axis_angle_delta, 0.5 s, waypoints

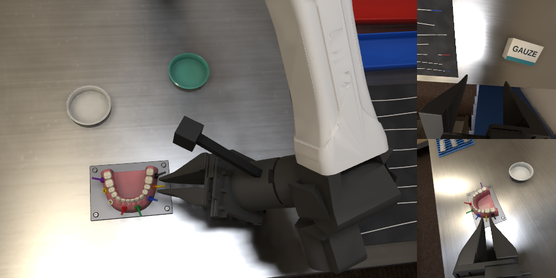R 425 -280 37, -8 -68 -73, -100 10 2, 12. L 399 297 114, -2 2 -100, 1 100 2, 75. Camera 566 -287 564, -36 10 -93, 1 99 11

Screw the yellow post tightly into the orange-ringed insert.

right position: 0.0 0.0 -0.1; rotation: 0.00 -0.75 -0.67 16.0; gripper: 0.0
left position: 0.0 0.0 0.0; rotation: -0.06 -0.13 -0.99 0.1
